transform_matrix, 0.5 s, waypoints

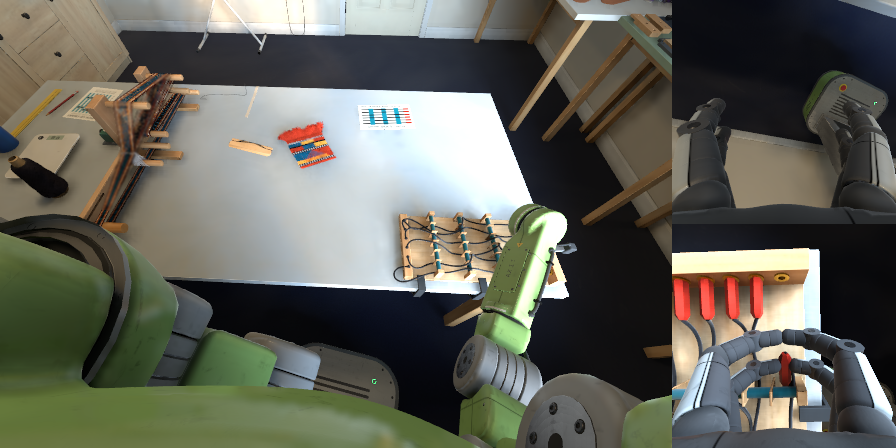R 477 -415 779, 7 -40 -91, -98 -18 0, 0, tips 18 -7 131, 18 5 131, -18 13 131, -18 -11 131. L 94 498 821, 0 0 -100, 37 -93 0, 126, tips 18 74 147, 18 -74 147, -18 -74 147, -18 74 147. Base. Camera 97 16 1481, 50 12 -86, 23 -97 0
right matrix: 0.164 -0.984 0.074 0.477 -0.897 -0.179 -0.404 -0.415 0.411 0.000 -0.912 0.779; gripper: 0.000; thumb: 0.018 -0.007 0.131; index: 0.018 0.005 0.131; middle: -0.018 0.013 0.131; ring: -0.018 -0.011 0.131
left matrix: 0.928 0.372 -0.001 0.094 0.372 -0.928 -0.001 0.498 -0.001 0.001 -1.000 0.821; gripper: 0.126; thumb: 0.018 0.074 0.147; index: 0.018 -0.074 0.147; middle: -0.018 -0.074 0.147; ring: -0.018 0.074 0.147
base: 0.000 0.000 0.000

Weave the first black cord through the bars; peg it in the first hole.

right matrix: -0.013 -0.999 0.042 0.480 -0.948 -0.001 -0.320 -0.437 0.319 -0.044 -0.947 0.797; thumb: 0.018 -0.005 0.129; index: 0.018 0.002 0.129; middle: -0.018 0.008 0.128; ring: -0.018 -0.007 0.129
